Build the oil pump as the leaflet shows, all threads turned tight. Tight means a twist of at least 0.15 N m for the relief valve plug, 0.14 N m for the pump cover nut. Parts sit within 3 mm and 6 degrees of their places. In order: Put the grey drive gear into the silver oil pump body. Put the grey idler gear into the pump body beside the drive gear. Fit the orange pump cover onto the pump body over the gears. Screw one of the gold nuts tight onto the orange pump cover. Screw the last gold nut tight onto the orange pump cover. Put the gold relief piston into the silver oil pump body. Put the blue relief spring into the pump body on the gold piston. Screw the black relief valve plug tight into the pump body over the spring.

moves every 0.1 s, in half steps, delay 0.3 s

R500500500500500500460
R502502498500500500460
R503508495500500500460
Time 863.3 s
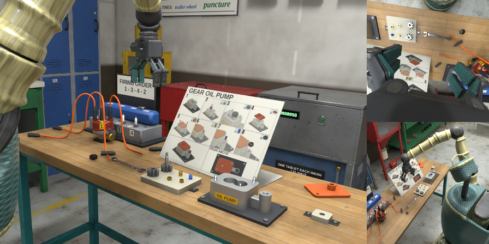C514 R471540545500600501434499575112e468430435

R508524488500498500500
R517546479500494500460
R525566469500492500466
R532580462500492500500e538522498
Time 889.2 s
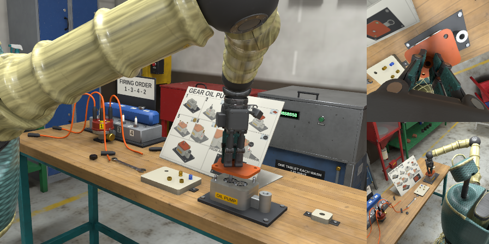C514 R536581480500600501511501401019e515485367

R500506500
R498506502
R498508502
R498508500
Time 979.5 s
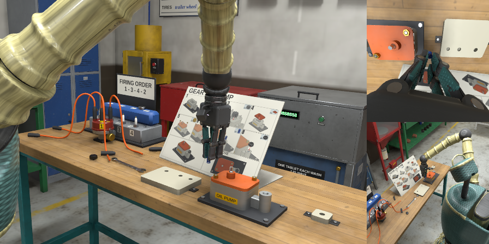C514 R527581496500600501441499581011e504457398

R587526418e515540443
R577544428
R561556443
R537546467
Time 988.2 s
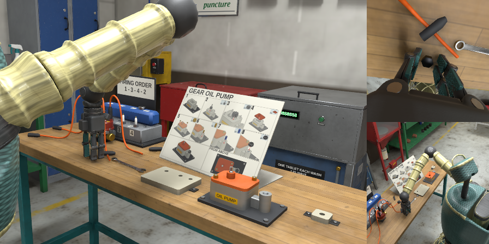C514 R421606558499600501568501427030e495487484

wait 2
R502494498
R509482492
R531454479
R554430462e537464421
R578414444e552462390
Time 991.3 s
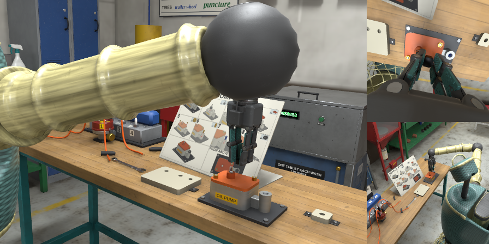C514 R547579470499600502573502432022e518508352

R513528492
hold
R498502502
R498500502
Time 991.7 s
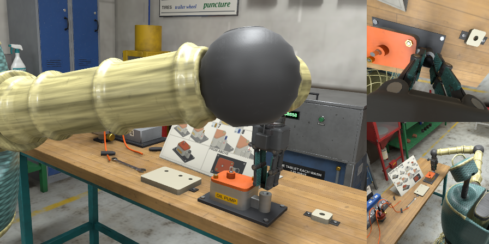C514 R558590462500600501574501432022e518512350

hold
hold
hold
hold
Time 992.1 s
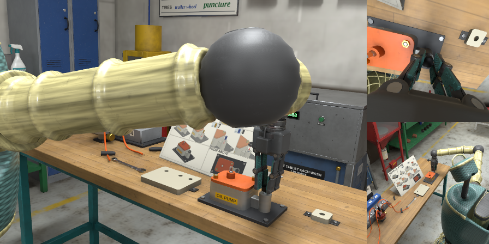C514 R558591462500600501574501432022e518512350

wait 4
R496500503
R496502503
R498504502
R500504500
R498504500
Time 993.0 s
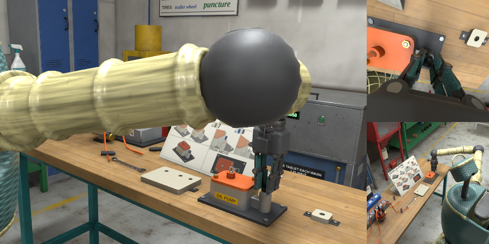C514 R558591463500600501574501432022e518512350

hold
hold
R498502500500510500500
R498502500500526500500
R498502500500558500500e500504498
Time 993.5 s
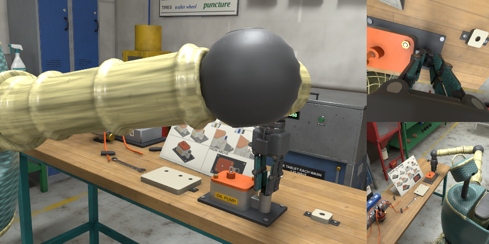C514 R558592463500600501574501432022e519512350

R498502500500588500500
R498502500500602500500
R498502500500604500500e500496502
R498502500500602500500
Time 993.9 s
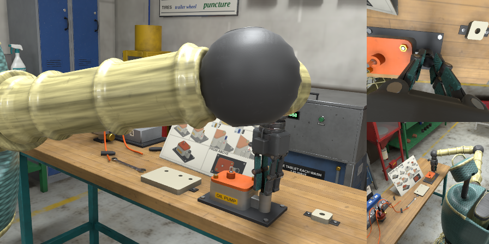C514 R558592463500600501550501413022e518512350

R498502500500602500500
R498502500500602500500e501498504
R498502502500602500500
R498502500500602500500
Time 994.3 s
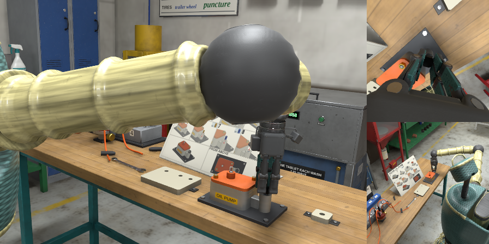C514 R558592463500600501484501401022e518511350

R498500500500602500500e498492502
R498500500500604500500
R498500500500602500500e501496506
R498500502500602500500
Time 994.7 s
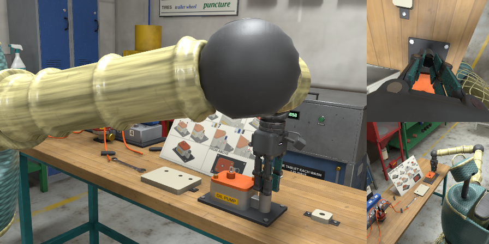C514 R558592463500600501420501440022e518509351

R498500502500602500500
R498500502500602500500e498490502
R498500500500602502500
R498500500500602502500e498492500
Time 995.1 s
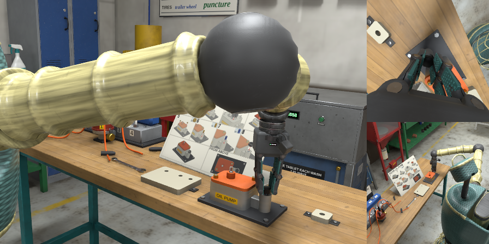C514 R558592463500600501402500522022e518507352

R498500500500602500500
R498500502500604500500e498492502
R498500502500602502500
R498500502500602500500e498490502
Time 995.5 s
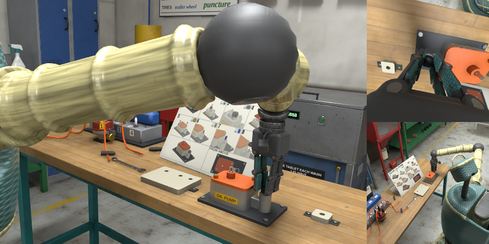C514 R558592463500600501437499578022e517506352

R498500502500602500500
R498500502500604500500e498490502
R498500502500602500500
R498500502500600500500e499488504
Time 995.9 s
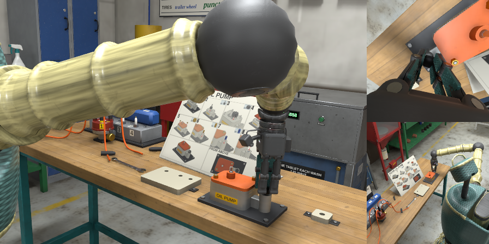C514 R558592463500600501519499598022e517502353

R496500503500602500500
R496500503500600500500e497486505
R496500503500576500500
R496500503500542500500
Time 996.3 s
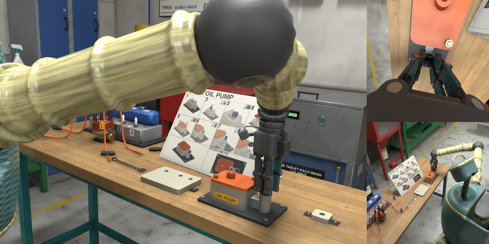C514 R558592463500600501582499557022e517499355

R496500503500522500500
R496500503500516500500
R496500503500516500500
R496500503500516500500
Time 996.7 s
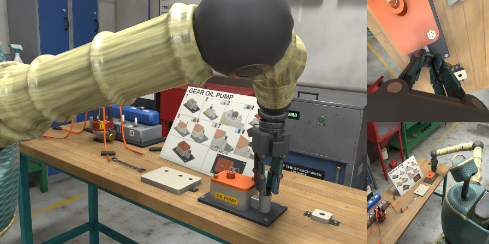C514 R558592463500600501599500513022e516497355

R496500503500516500500
R496500503500516500500e502504498
R496500503500516500500
R496500503500516500500
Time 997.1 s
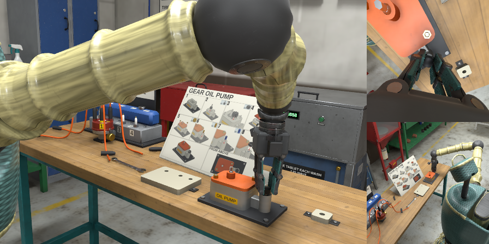C514 R558592463500600501600500501022e516496356

R497500505500514500500e496476513
R497500505500514500500e488446524
R493502507500514502500e480412552
R495502505500516502500e469380578
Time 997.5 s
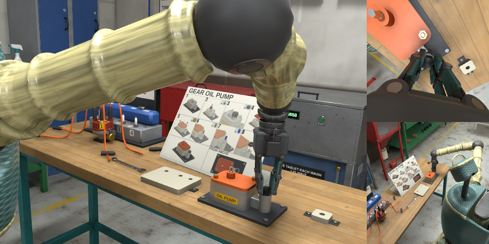C514 R558592463500600501599500488022e516495357

R494500503500522500500e458368598
R496500503500528500500e454378611
R496498501498530500500e455394615
R496498501498532500500e456414613
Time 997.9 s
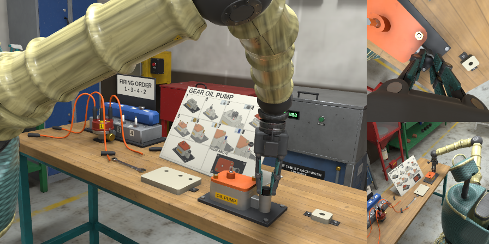C514 R558592463500600501597500476022e509472371

R496498501500532500500e458430609
R496498501498532500500e461444604
R496496503498530500500e465458593
R498496502498528500500e469466582
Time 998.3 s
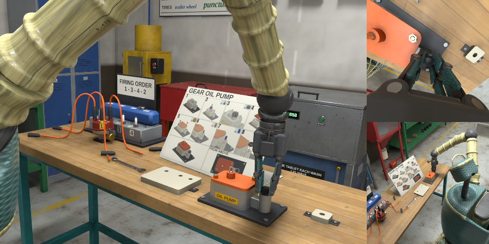C514 R558592463500600502589501453022e500453394

R498496500498522500500e475476567
R498496500498512500500
hold
hold
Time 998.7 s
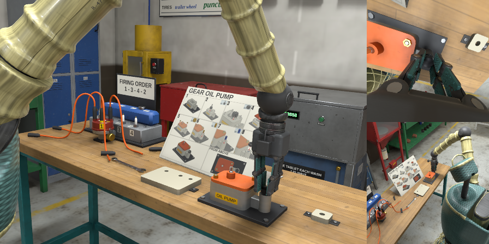C514 R558593463500600502576501435022e494446411

R498498500500500500500
hold
hold
hold
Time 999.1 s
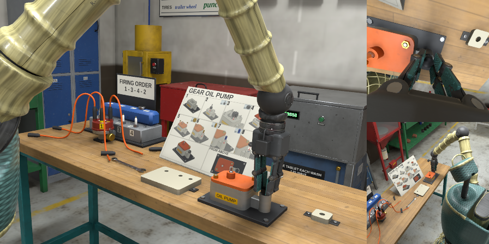C514 R558593463500600501574501433022e493446412

R498498500500500500510
R498498500500500500509
hold
R500500500
R500498500500498500500
R500490500500488500500e493494505
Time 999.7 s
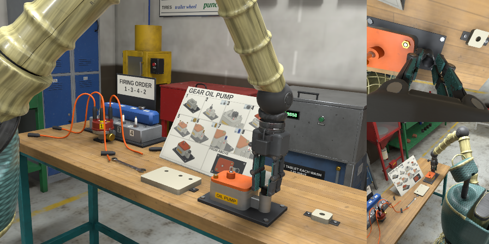C514 R557592463500600501574501433031e493445412

R498482502500474500500e489490504
R496484503500442500500e502502473
R498492500500412500500e520518438
R502500498500394500500e531530420
